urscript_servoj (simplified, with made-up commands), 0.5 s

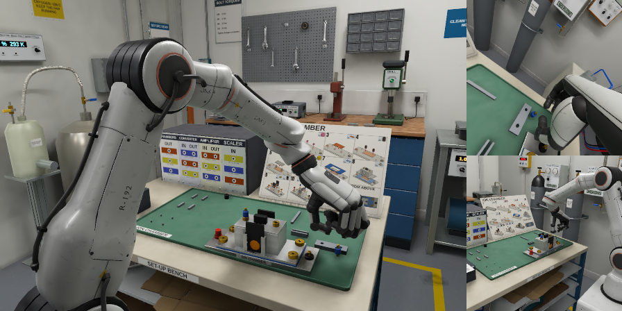R joints 15 22 96 -62 73 79, 604 -272 65, 0 0 -100, -6 -100 0, 9, tips 25 45 154, 25 89 156, 9 62 105, -14 57 93, -30 55 85. Torso joints 439. Base. Camera -169 -343 491, 88 40 -27, 40 -91 -3
servoj([0.2547, 0.3782, 1.6758, -1.0831, 1.2730, 1.3788])
rq_move(238)
set_thumb([0.025, 0.045, 0.154])
set_index([0.025, 0.089, 0.156])
set_middle([0.009, 0.062, 0.105])
set_ring([-0.014, 0.057, 0.093])
set_little([-0.030, 0.055, 0.085])
set_torso([0.439])
set_base([0.000, 0.000, 0.0000])

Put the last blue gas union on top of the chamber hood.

servoj([0.2622, 0.4221, 1.6515, -1.0899, 1.2906, 1.4213])
set_index([0.025, 0.088, 0.156])
set_base([0.000, 0.000, 0.0002])
